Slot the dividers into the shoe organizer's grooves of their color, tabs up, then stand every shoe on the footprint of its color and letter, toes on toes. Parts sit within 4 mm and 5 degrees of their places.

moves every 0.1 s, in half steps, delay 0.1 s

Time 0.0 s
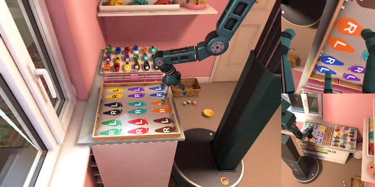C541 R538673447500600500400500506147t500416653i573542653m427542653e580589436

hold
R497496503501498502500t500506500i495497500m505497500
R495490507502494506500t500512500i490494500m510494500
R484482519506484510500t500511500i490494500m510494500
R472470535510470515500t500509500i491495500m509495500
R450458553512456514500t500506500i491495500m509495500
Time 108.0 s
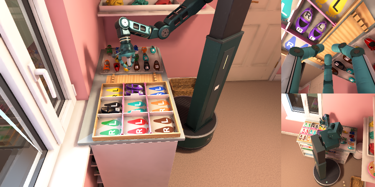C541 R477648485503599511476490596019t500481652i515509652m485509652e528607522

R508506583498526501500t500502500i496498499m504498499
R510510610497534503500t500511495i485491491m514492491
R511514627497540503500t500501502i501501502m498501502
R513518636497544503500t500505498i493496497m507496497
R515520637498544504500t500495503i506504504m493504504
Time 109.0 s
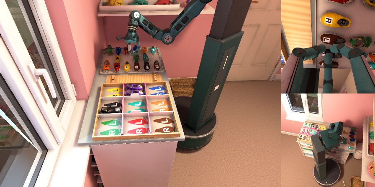C541 R482655543502600505540495592013t500485652i513507653m487507652e544631554

R512524634501544504500
R513526636501544504500
R512526634502544506500
R512528634504544505500
R512530634504544505500
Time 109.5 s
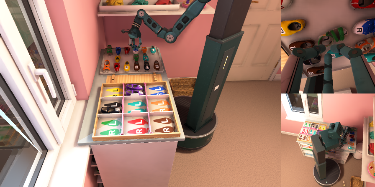C541 R485662578499600504572498569013t500485652i513507653m487508652e553634568

R513530633504542505500
R512528629504540505500
R509528613503536503500
R507526594503530503500
R505520564503522503500
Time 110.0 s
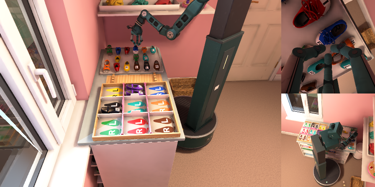C541 R488669612498600506593499538013t500485652i513507653m487508653e556633579

R503514537504512502500
R500506516503506500500
R500502506
hold
hold
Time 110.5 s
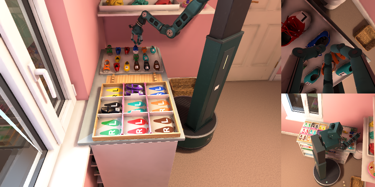C541 R489673622498600508596500527013t500485652i513507653m487508653e557632582

R500514497501502502500
R500526497
R500534497500502500500
R500530500
R500526500
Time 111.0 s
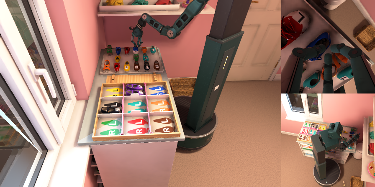C541 R489678621498600508597500526013t500485652i513507653m487508653e558633581

R500518500t500503500i497498500m502499500
R500512500t500505500i495497500m504497500
Rt500505500
R500502500t500501500i495497500m505497500
Rt500499500i499499500m505497500
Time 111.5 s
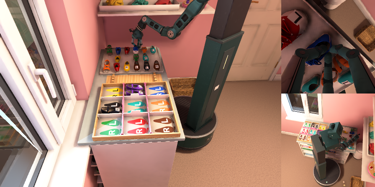C541 R489681622498600508597500526006t500488653i510506653m490506653e558633580

Rm506497499
Rt500506497i491495495m507496495
R500496500t500518490i477487484m521488484
R500488500t500527483i468481472m531482472
R500472500t500529480i466481468m533481468
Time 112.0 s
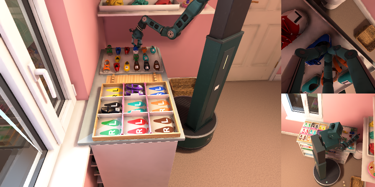C541 R489681621498600508597500526000t500489652i506503652m494504652e558633580

R500458500
R500446500i467481468
R500444500
R500454500
R500468500
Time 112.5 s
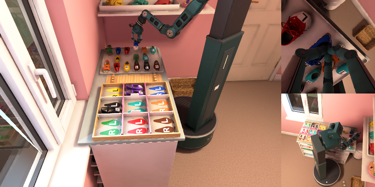C541 R489669621497600509597500526000t500490651i505503652m494503651e557632582

R500484500
hold
hold
hold
R502496487500496500500
R505492472500492500500
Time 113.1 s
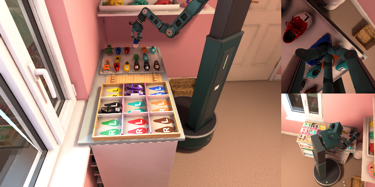C541 R489666621498600508597500526000t500490651i505503652m494503651e556631582

R509490445498484501500
R513490420498476501500
R517490394500468500500
R520492375500462500500
R522494366497458500500
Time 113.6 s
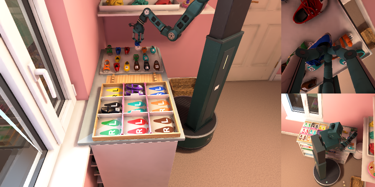C541 R491664605496600508591501542000t500490651i505503652m494503651e559636575

R524496364497458500500
R524496364499458498500
R524498364499458498500
R522498363497458500500
R521498364497458500500
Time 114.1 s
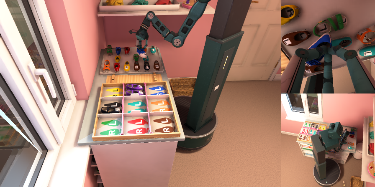C541 R497663570493600506570501572000t500490651i505503652m494503651e566641562

R521498364497458500500
R521500364497458500500
R522500363497458500500
R522502363497458500500
R521502364497458500500
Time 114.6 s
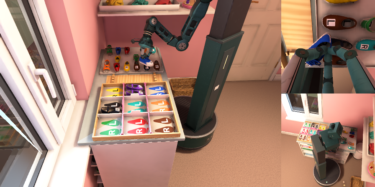C541 R503663535492600502538501592000t500490651i505503652m494503651e569643551

R521502364499458498500
R521502364499458498500
R520502363497458500500
R520504363497458500500
R521506367496460498500
